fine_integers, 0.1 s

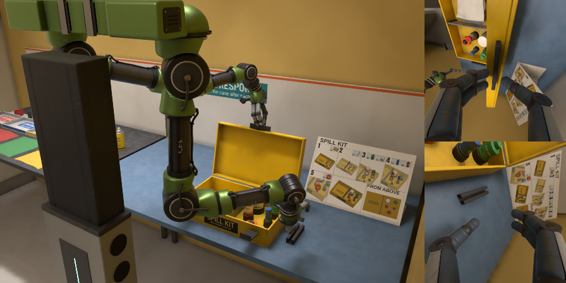R 440 -442 976, 82 0 -58, 57 -17 80, 55, tips 0 -36 145, 12 36 147, -12 35 147. L 745 -134 1189, -21 -34 -92, 97 1 -23, 20, tips 0 18 143, 12 -18 145, -12 -19 145. Base. Camera -684 -814 1736, 77 51 -38, 55 -84 -1
44028,-44175,97594,18052,15258,9385,5479,0,-3639,14539,1151,3556,14692,-1151,3542,14664,74541,-13433,118907,20658,21711,-6134,1988,0,1846,14329,1151,-1819,14491,-1152,-1883,14507,0,0,0

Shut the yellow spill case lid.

44026,-44170,97598,18049,15259,9382,5496,0,-3657,14539,1151,3567,14685,-1152,3552,14658,74240,-13795,117749,20649,21698,-6106,2873,0,2337,14543,1151,-2218,14639,-1151,-2291,14644,2,4,1
